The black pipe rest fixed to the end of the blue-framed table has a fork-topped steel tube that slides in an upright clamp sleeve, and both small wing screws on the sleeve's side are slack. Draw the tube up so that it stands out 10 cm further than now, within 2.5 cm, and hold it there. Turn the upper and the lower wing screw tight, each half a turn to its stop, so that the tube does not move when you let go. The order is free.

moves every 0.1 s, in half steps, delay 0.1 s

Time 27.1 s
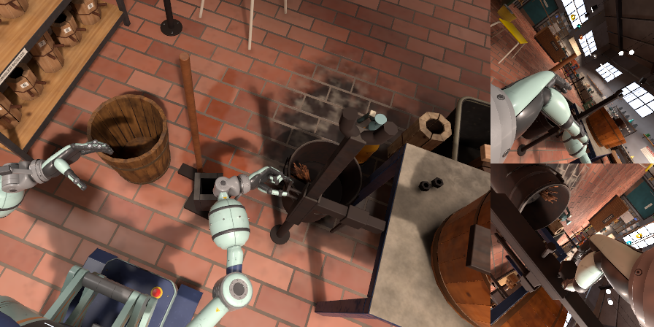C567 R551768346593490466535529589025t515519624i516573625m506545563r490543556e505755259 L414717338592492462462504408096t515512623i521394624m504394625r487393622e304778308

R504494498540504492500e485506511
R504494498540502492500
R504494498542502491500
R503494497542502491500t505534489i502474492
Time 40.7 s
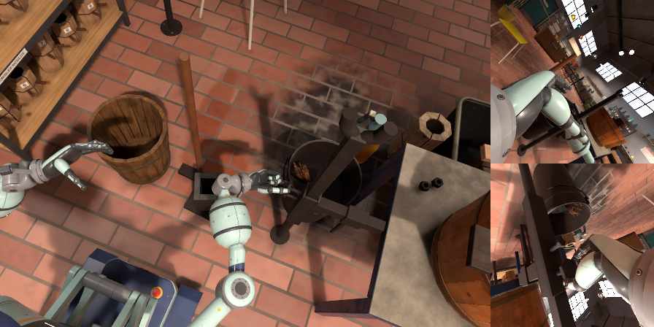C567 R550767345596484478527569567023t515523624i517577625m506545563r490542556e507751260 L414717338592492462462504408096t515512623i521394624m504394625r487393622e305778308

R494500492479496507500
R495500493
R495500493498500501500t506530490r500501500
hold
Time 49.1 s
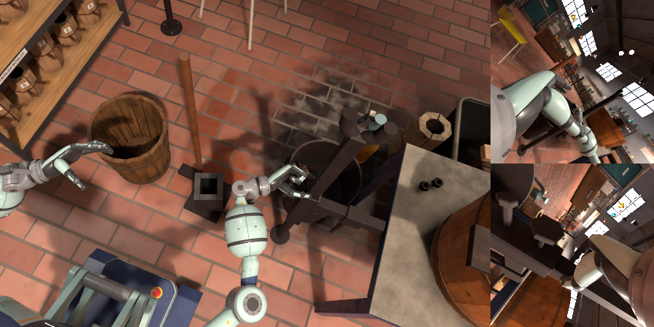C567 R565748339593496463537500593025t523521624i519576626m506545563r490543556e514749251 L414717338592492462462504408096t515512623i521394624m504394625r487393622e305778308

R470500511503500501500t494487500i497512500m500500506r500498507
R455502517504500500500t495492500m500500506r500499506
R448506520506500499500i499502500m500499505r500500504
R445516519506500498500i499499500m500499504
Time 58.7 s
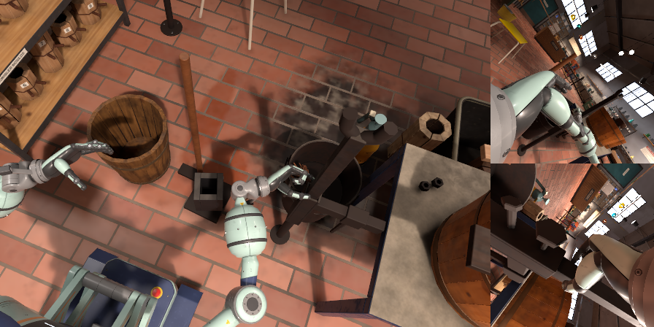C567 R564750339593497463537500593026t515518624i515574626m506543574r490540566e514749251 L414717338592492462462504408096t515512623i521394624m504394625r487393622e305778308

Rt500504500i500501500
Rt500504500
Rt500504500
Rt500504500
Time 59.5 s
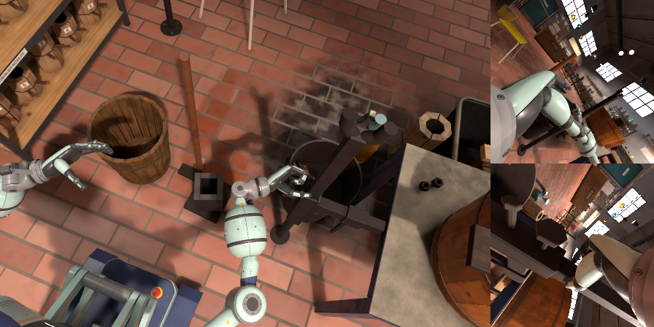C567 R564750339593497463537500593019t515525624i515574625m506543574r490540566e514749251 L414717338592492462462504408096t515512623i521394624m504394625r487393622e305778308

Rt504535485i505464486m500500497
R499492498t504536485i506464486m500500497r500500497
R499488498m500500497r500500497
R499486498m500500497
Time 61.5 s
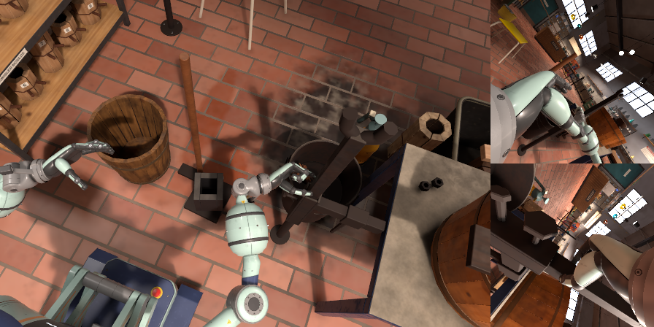C567 R565744339593497463537501593018t525525624i514571625m507544563r490542556e515747251 L414717338592493462462504408096t515512623i521394624m504394625r487393622e305778308

R500492496t497528490i504473491
R500494496t498510498i501491498
R500494496t501500500i500501500
Rt500499500
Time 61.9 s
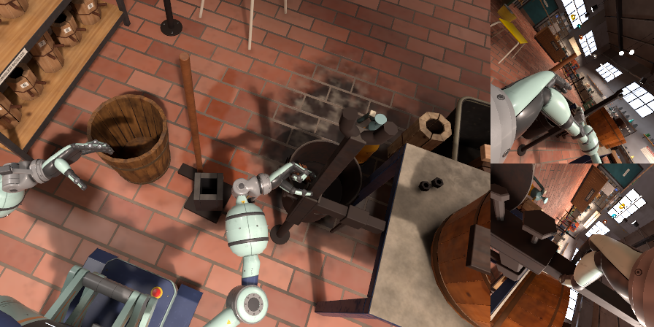C567 R565744339593497463537501593019t525524624i514571625m507544563r490542556e515747251 L414717338592492462462504408096t515512623i521394624m504394625r487393622e305778308

Ri500501500
R497502497t499500500
R486500504t499498500i500502500
R472494510t496492500i500507500m500499503r500499503
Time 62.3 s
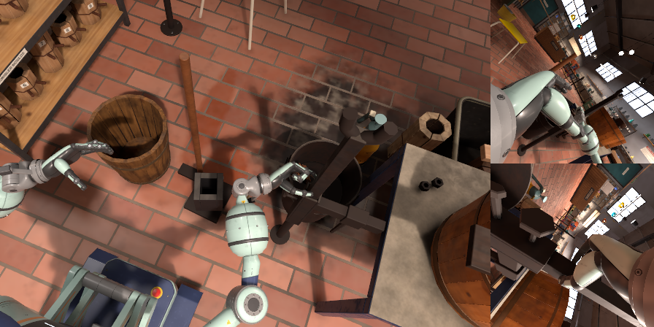C567 R565744339593496463537500593022t525522624i514574625m507544563r490542556e515747251 L414717338592492462462504408096t515512623i521394624m504394625r487393622e305778308

R451484518t493488499i501511500m500499507r500499505
R440478521t493488500i501512501m500498507r500498506
R448482516508498503500t494489500i501511501m500500506r500499506
R466486506515494505500t496490500i500511500m500500505r500499505
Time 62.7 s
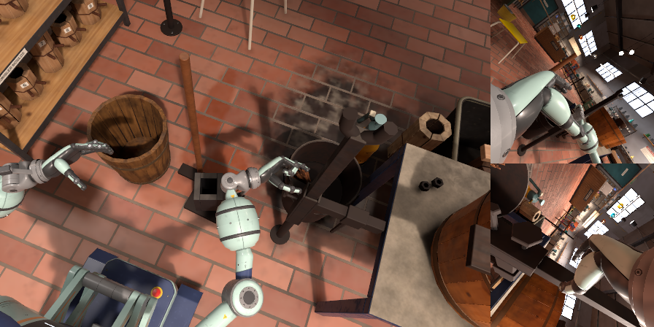C567 R555741343593497463537499593039t519510624i515586625m507543569r490541562e512747255 L414717338592492462462504408096t515512623i521394624m504394625r487393622e305778308

R473486498523490508500t497490500i500511500m500501504
R470480495531488511500t499491500i500509500
R465474495533488512500t499494500i500504500e501504497
R467472494535490511500i500499500e501502497
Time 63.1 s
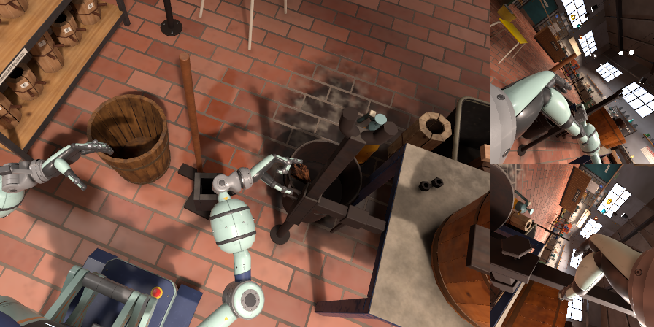C567 R549738343595509471530485594058t515499624i515599626m507544574r490540566e512748254 L414717338592492462462504408096t515512623i521394624m504394625r487393622e305778308

R473468492535490511500i500497500e502504495
R474466489535490511500e501504497
R476462489535492511500
R479460487536494513500
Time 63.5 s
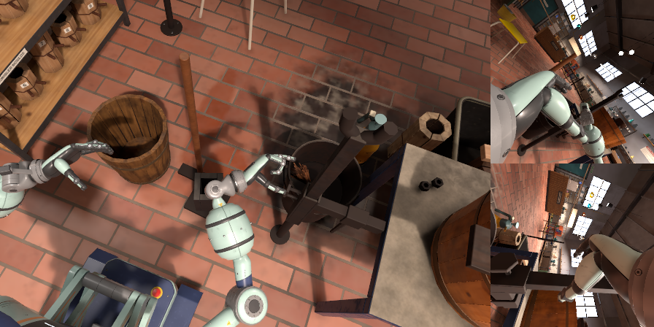C567 R543732342596524482525464590058t515497624i515596626m506544574r490540566e514748251 L414716338592492462462504408096t515512623i521394624m504394625r487393622e305778308

R483460485536494513500
R485458485535494511500
R487456484535494511500
R489456483536494513500
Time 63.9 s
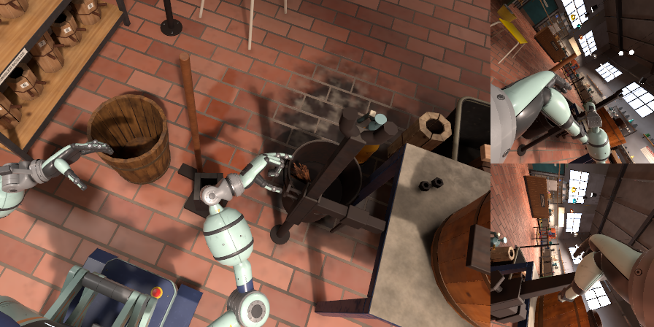C567 R539725340593536495525445579058t515497624i515596626m506544574r490540566e516748249 L414717338592492462462504408096t515512623i521394624m504394625r487393622e304778308

R492456482536496513500
R494454481536496513500
R495454483536496513500
R497454482536496513500e499498503
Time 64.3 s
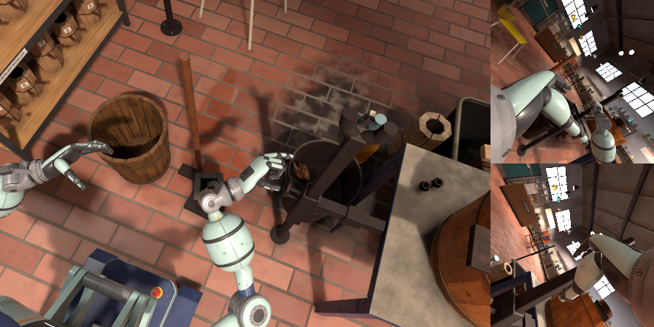C567 R538716337589545509529429564058t515497624i515596626m506544574r490540566e517749248 L414717338592492462462504408096t515512623i521394624m504394625r487393622e304778308

R498456481536498513500e499498503
R501454478537498515500
R502456480535498516500
R504456479535498516500
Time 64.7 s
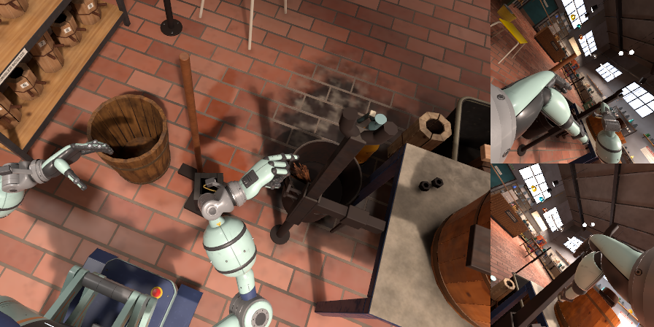C567 R538707334583550524536418545058t515497624i515596626m506544574r490540566e517748247 L414717338592492462462504408096t515512623i521394624m504394625r487393622e304778308

R504456479534498514500
R506456478536498513500
R508458479535498516500
R511460480536498517500
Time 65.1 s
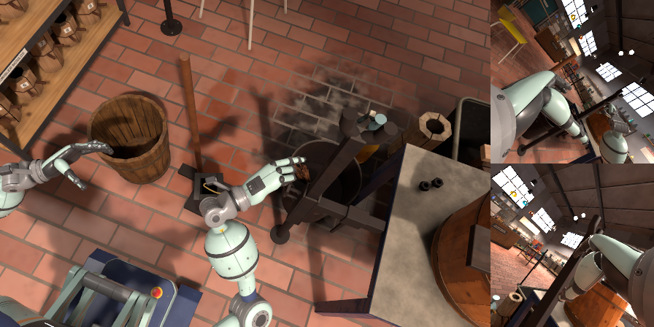C567 R539699331577551538545414525058t515497624i515596626m507544574r490540566e517748247 L414717338592492462462504408096t515512623i521394624m504394625r487393622e304778308

R513460479535498516500e496502506
R513462479535498516500e496502506
R515462479536498517500e495500509
R516464480534498518500
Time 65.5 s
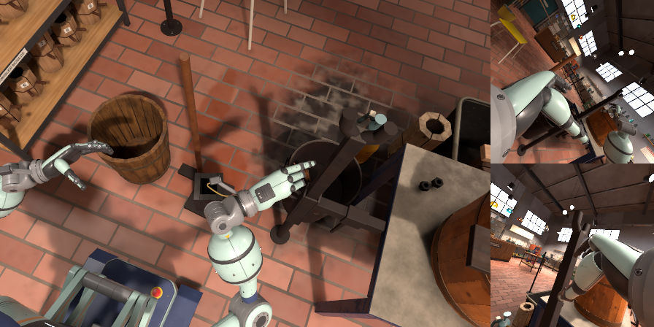C567 R541691327569549552556417505058t515497624i515596626m506544574r490540566e517748247 L414717338592492462462504408096t515512623i521394624m504394625r487393622e304778308

R517464480534498518500
R517466480534498518500
R518468481534498518500
R521470482532500519500
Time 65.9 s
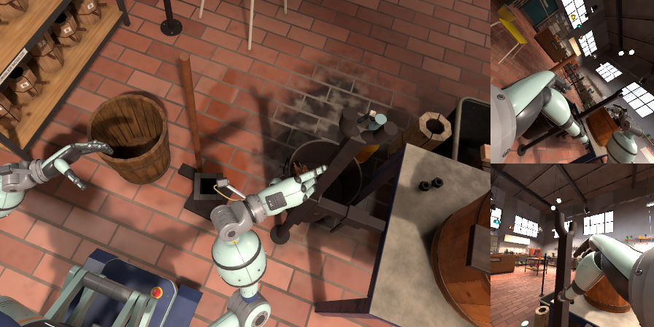C567 R545684324561544565567427487058t515497624i515596626m506544574r490540566e516748249 L414717338592492462462504408096t515512623i521394624m504394625r487393622e305778308

R522472484532500519500
R522474484533498521500
R522476484533498521500
R522476486533498521500e492498512
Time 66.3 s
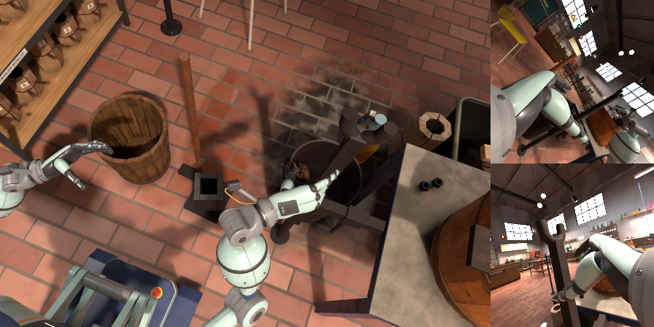C567 R549678322554537576577442473058t515497624i515596626m506544574r490540566e514748252 L414717338592492462462504408096t515512623i521394624m504394625r487393622e305778308

R523478488533498521500e489498515
R523480488531498522500e486498519
R523484492531496522500
R523484492531496522500
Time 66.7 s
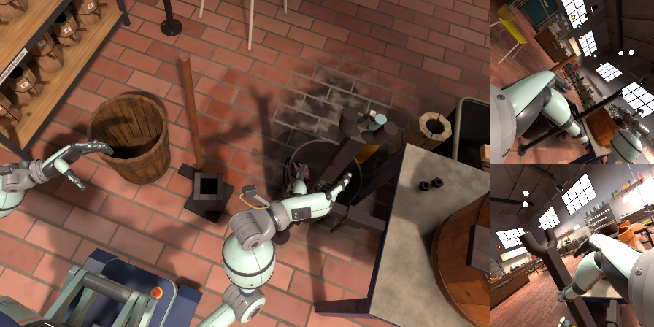C567 R554673320547527584585462464058t515497624i515596626m506544574r490540566e513747254 L414717338592492462462504408096t515512623i521394624m504394625r487393622e305778308

R522486495530496524500
R523486497530496524500
R520490500526498521500
R517492499524498520500
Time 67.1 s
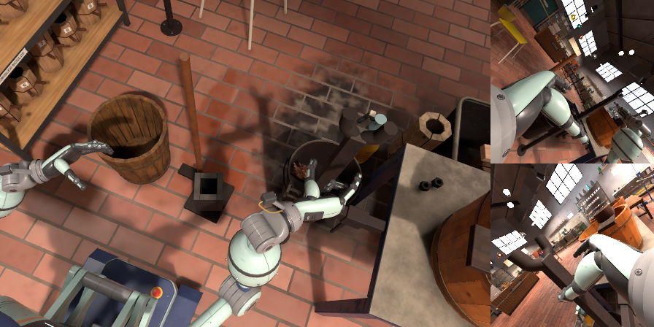C567 R559670320540515590591486462058t515497624i515596626m506544574r490540566e510745258 L414717338592492462462504408096t515512623i521394624m504394625r487393622e304778308

R513494501518498516500
R509496501513498510500
hold
R499498498503500501500
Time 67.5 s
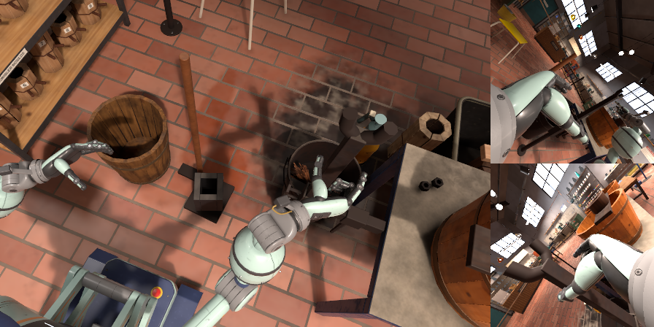C567 R561669321537509592593499463058t515497624i515596626m506544574r490540566e508744261 L414717338592492462462504408096t515512623i521394624m504394625r487393622e304778308

hold
hold
hold
Rt500499500i501501500m499500505r500500501
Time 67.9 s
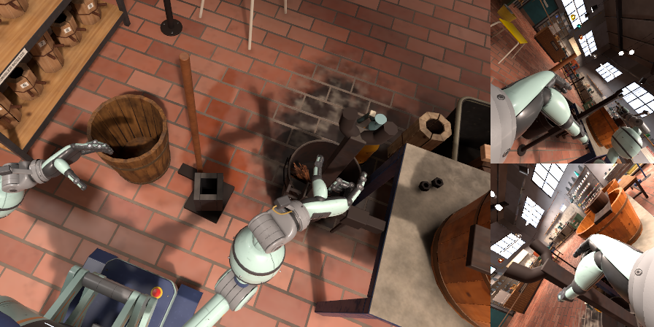C567 R561669321537508592593500462058t515497624i515596626m506544574r490540566e507744261 L414717338592492462462504408096t515512623i521394624m504394625r487393622e304778308

Rt500496500i503505500m499503521r500498513
Rt500493499i505508499m498525542r499511539
Rt500493499i505507499m498548544r497547554
Rt500495499i503504499m499558529r498565541
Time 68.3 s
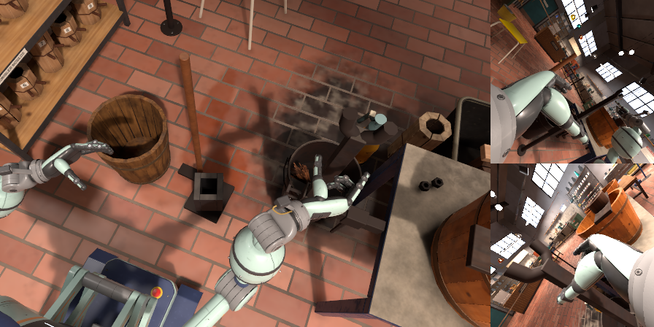C567 R561669321538508592593500462071t515492624i519603625m505554607r489541592e507744261 L414717338592492462462504408096t515512623i521394624m504394625r487393622e304778308

Rm500535511r499550518
Rm500519501r500526501
Rm500508500r500511498
R500498500t501501500i500498500m500499499r500502498
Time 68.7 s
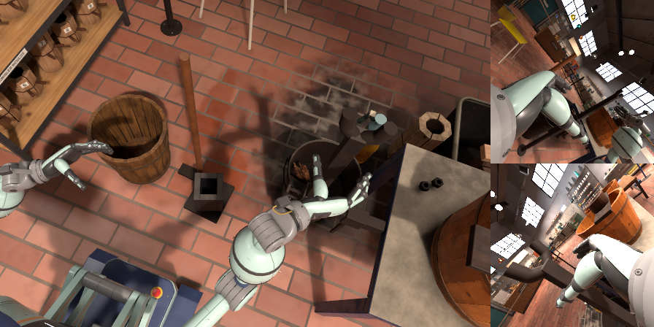C567 R561669321538508592593500462096t515488623i521605624m504602626r488602623e507744261 L414717338592492462462504408096t515512623i521394624m504394625r487393622e304778308

R508494514t500504501i500495501m500497499r500498499
R518492532t500505501r500496500
R526496550t500508501i500494501m500496500r500495500e493476514
R529504564i500494500m500494500r500495500e491476515
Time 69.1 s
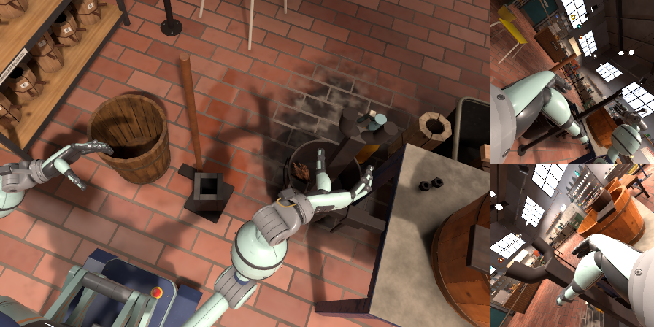C567 R564668325537509592593500462093t515492624i521601625m504601625r488601622e507742262 L414717338592492462462504408096t515512623i521394624m504394625r487393622e304778308

R529504564t500506500r500495500
R522502558t500505500i500496500m500495500r500495500
R515498541t500505500i500495500m500495500r500495500
R509496527t500505500i500495500m500495500r500495500
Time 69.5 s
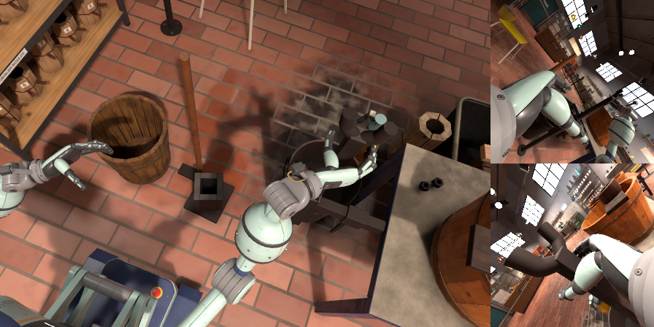C567 R569669339537509592593500463079t515500624i521594625m504594625r488594622e505736265 L414717338592492462462504408096t515512623i521394624m504394625r487393622e304778308

R505494511t500505500i501495500m500495500r500495500
R501492502t500505500i501495500m500495500r500495500
R499490498501500502500t500505500i500495500m500495500r500495500
R499488498t500505500i500495500m500495500r500495500
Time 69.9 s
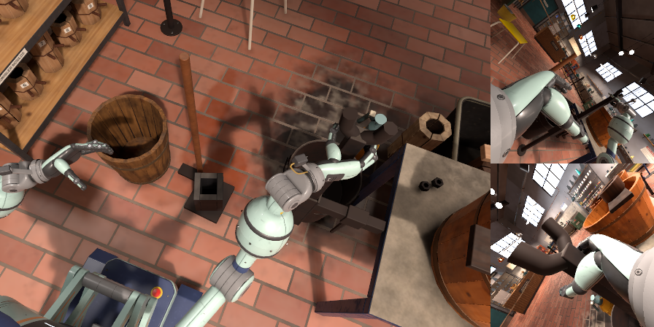C567 R571668341537509592593499462067t515506624i521587625m504588625r488588622e504733266 L414717338592492462462504408096t515512623i521394624m504394625r487393622e304778308

R498484496t500504500i500495500m500495500r500495500
R498484496t500504500i500495500m500495500r500495500
R498484496t500504500i500495500m500495500r500495500
R498484496t500504500i500495500m500495500r500495500
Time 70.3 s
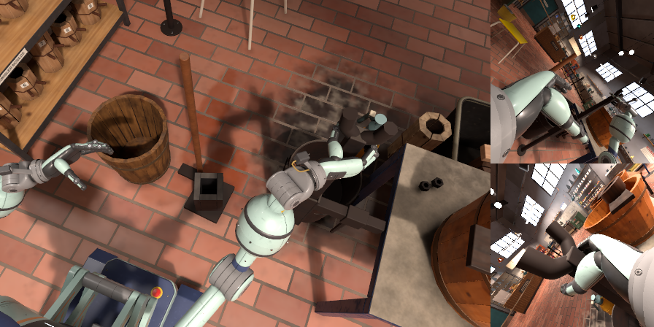C567 R571665342537509592593500463055t515511624i521581625m504582625r488582622e504731267 L414717338592492462462504408096t515512623i521394624m504394625r487393622e304778308

R498484496t500504500i500495500m500495500r500495500
R498484496t500504500i500495500m500495500r500495500
R498484496t500504500i500501500m500495500r500495500
R497480497t500504500i500501500m500495500r500495500
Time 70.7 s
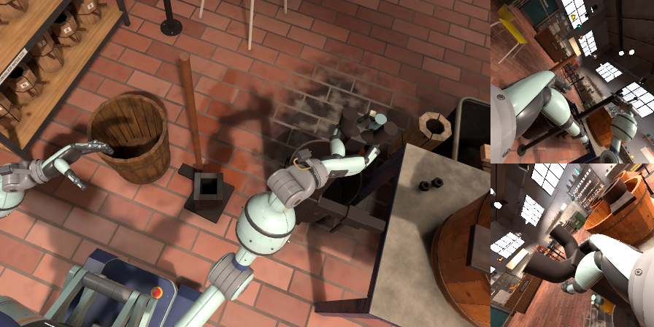C567 R571662341537509592593501462045t515516624i520576625m504575625r488576622e503728267 L414717338592492462462504408096t515512623i521394624m504394625r487393622e304778308

R495478498t500504500m500495500r500495500
R494478496t500504500i501500500m500495500r500495500
R494478496t501499500i502500500m500495500r500495500
R493478494i502500500m500495500r499500500
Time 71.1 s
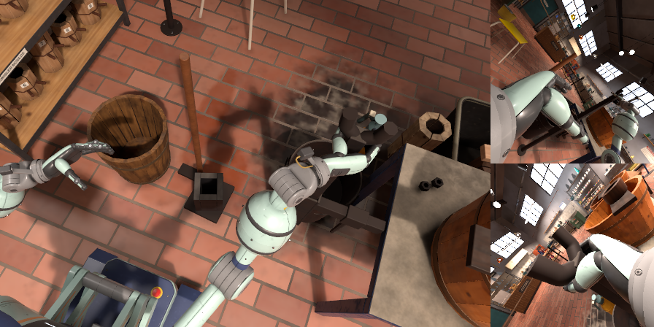C567 R571661342537509592593501462042t513518624i519581625m504569625r488571622e503726268 L414717338592493462462504408096t515512623i521394624m504394625r487393622e304778308

R491478495i502500500m500495500r500501500
Ri502500500m500495500
Rm500495500
Ri502499500m500495500
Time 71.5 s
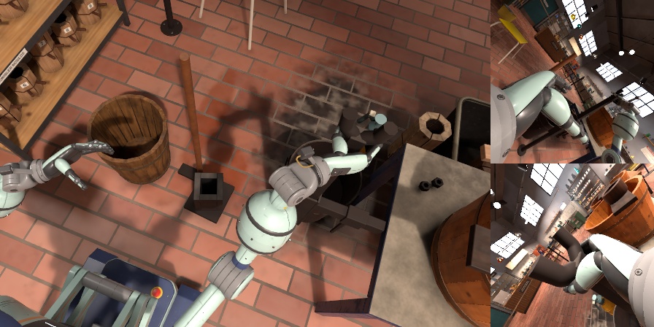C567 R571660342537509592593502462043t512515624i518584625m504563625r488571622e503725268 L414717338592493462462504408096t515512623i521394624m504394625r487393622e304778308

Ri502499501m500495500
R491478495t504508499i502496500m500499499r500499500
R493474494t505523496i502487500m500496498r500497499
R491472493t506536491i502478498m500492496r500495499
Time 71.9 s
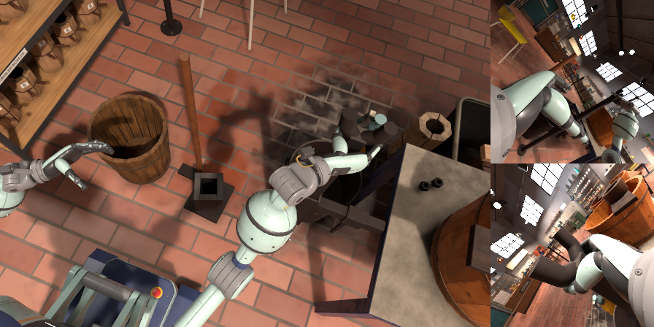C567 R571660342537509592593501462041t511517624i518585625m504560625r488571622e503725268 L414717338592493462462504408096t515512623i521394624m504394625r487393622e304778308

R491470493t508537489i502477498m500491496r500494499
Rt509533490r500495499
Rt510528491r500495499
hold
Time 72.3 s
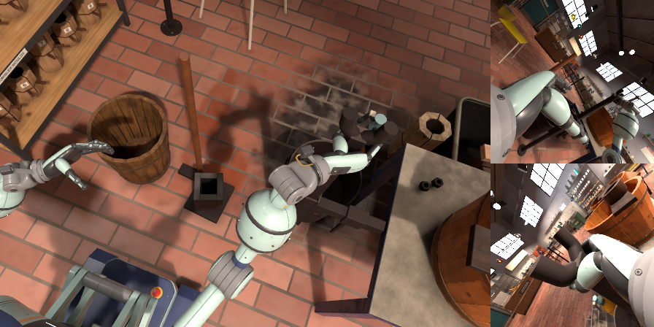C567 R571660342538508592592501462026t507528621i517580624m504558624r488568621e503725268 L414717338592493462462504408096t515512623i521394624m504394625r487393622e304778308

hold
R492462491
R492450491
R490436491
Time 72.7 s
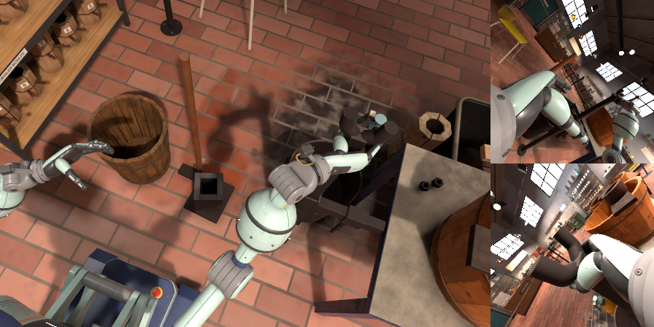C567 R572659342538508592592501461025t507528621i517579624m504557624r487567621e503724268 L414717338592493462462504408096t515512623i521394624m504394625r487393622e304778308

R490418491
R490408491
R490404491
R488408492
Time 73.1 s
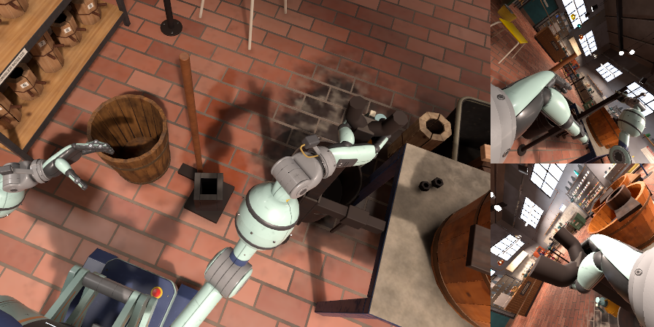C567 R572648342539508592592502461025t506528621i517579624m504557624r487567621e501714268 L414717338592493462462504408096t515512623i521394624m504394625r487393622e304778308

R488412492
R487422490
R487432490
R485444491
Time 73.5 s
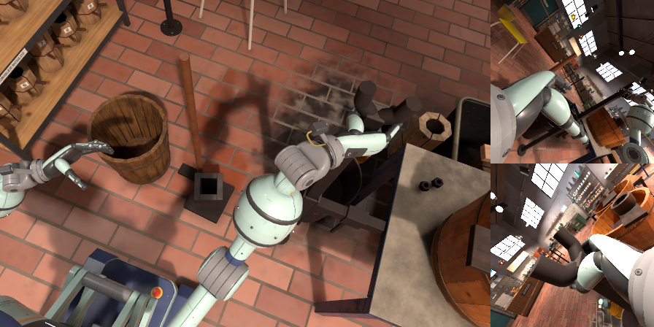C567 R572637342539508592592501461025t506528621i517579624m504557623r487567621e498700266 L414717338592493462462504408096t515512623i521394624m504394625r487393622e304778308

R485454491
hold
hold
hold
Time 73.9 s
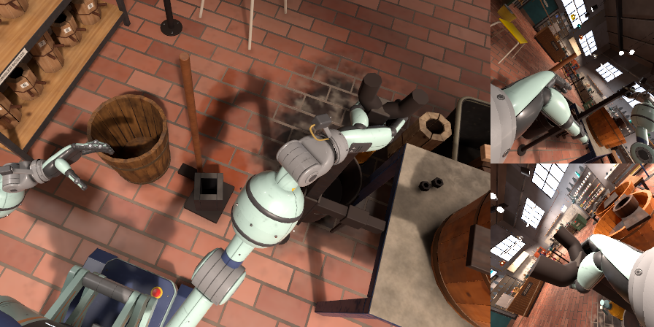C567 R572632342539508592592501461024t507528621i517579624m504557623r487567621e495692264 L414717338592493462462504408096t515512623i521394624m504394625r487393622e304778308

R485484491497496499500
R485488489r500495499
R487492490
R487492490
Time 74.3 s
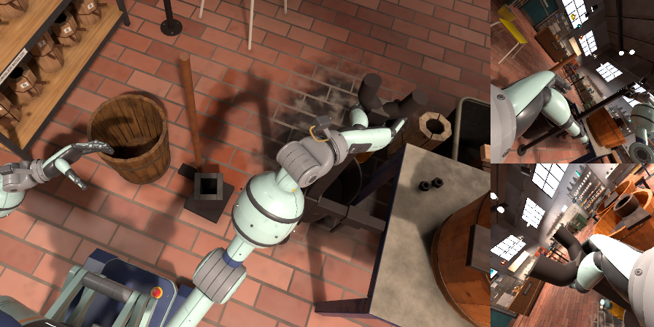C567 R572633342538507592592501461024t508529621i517578624m504557623r487567621e496693264 L414717338592493462462504408096t515512623i521394624m504394625r487393622e304778308

R487490490i503484498r500497499
hold
hold
hold
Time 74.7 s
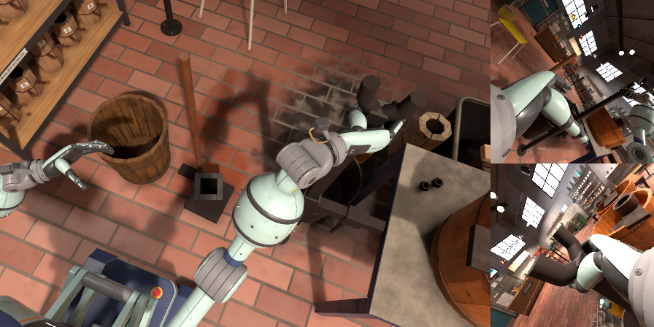C567 R572634342538507592592501461023t508529621i518576623m504557623r487567621e496695265 L414717338592493462462504408096t515512623i521394624m504394625r487393622e304778308

hold
Lt517491502i501493497m500497500
Lt548461497i502480490m500484497r499493498
Lt560431479i504471482m500471491r498479491
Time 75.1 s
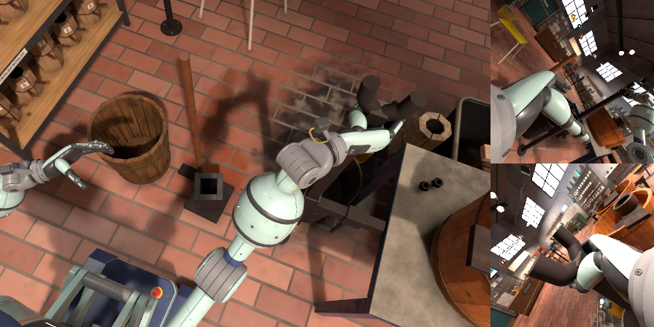C567 R572634342538507592592502461023t508529621i518576623m504557623r487567621e496695265 L414717338592493462462504408096t524508624i521392623m504392625r487393622e304778308

Lt539411459i505469476m500462481r496474486
Lt500419455m500470481r496472481
Lt482449469i502490489m501484488
Lt481476486m501492493r499490491
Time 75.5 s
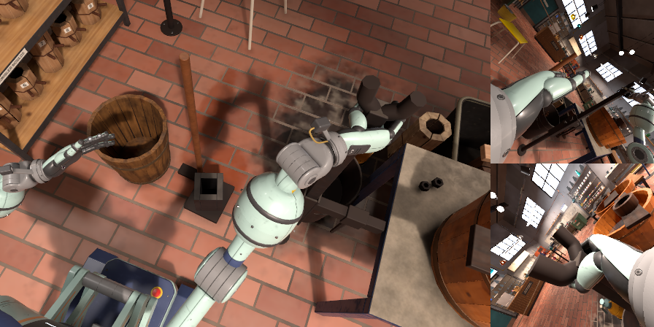C567 R572634342538507592592502461023t508529621i518576623m504557623r487567621e496695265 L414717338592493462462504408040t573411582i526361603m504351607r483362605e304778308

Lt489493497r499496495
L499498494t493497500
L513508490t496498500
L532520484501502502500t498499500
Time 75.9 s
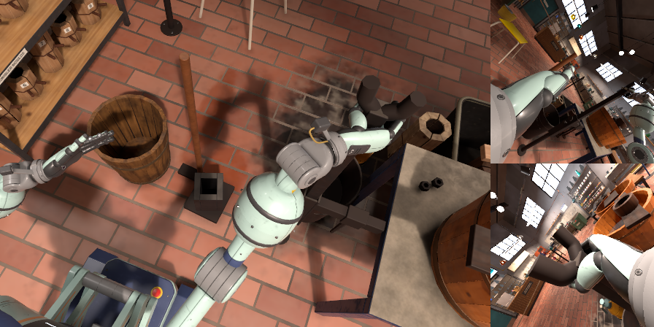C567 R572634342538507592592502461023t508529621i518576623m504557623r487567621e496695265 L415717338592493462462504408029t557397576i526360601m505346602r482356598e305778308

L558532478500504504500t499499499
L577538472500506504500
L587540470500506504500
L589538469498504505500
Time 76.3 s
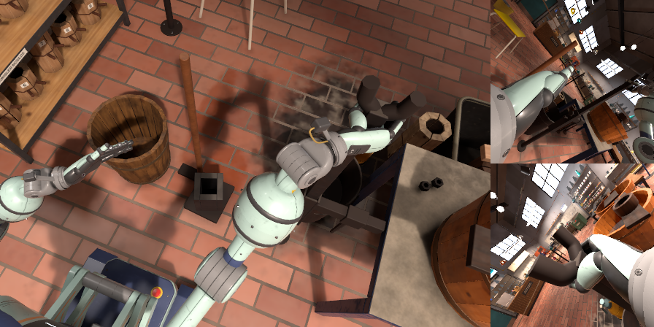C567 R572634342538507592592502461023t508529621i518576623m504557623r487567621e496695265 L428724333591495459459502409028t555396575i526360601m505346602r482355597e314782309

L591534468498504505500
L592532470500504504500
L594530471501504506500
L594528471499504507500
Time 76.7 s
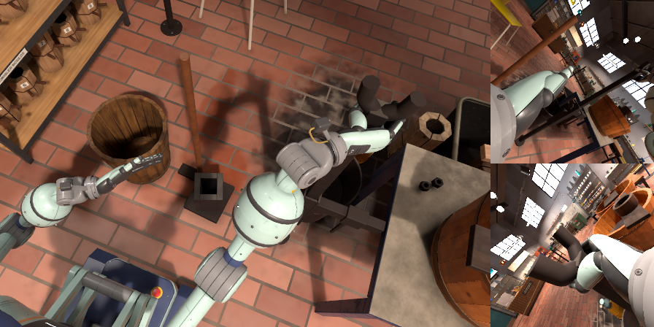C567 R572634342538507592592502461023t508529621i518576623m504557623r487567621e496695265 L448732328590498456456500410028t555396575i526360601m505346602r482355597e331787308

L593524469498506505500
L594524471500506504500i500497496e570488507
L595524473500504504500e563476515
L594522475501504506500
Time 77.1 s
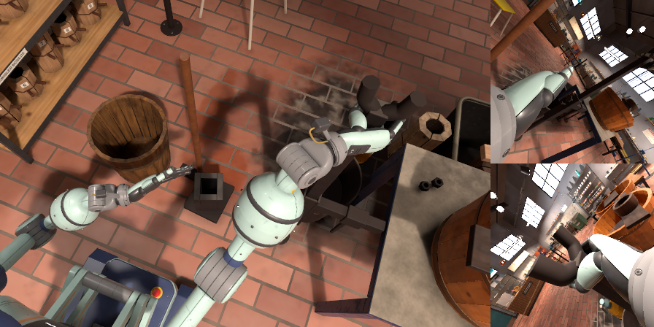C567 R572634342538507592592502461022t508529621i518576623m504557623r487567621e496695265 L468738323588501452452497412028t555396575i526360601m505346602r482355597e348788308

L594518475500504504500
L596518476498504505500
L596520476498504505500
L597518478500504504500e571456503
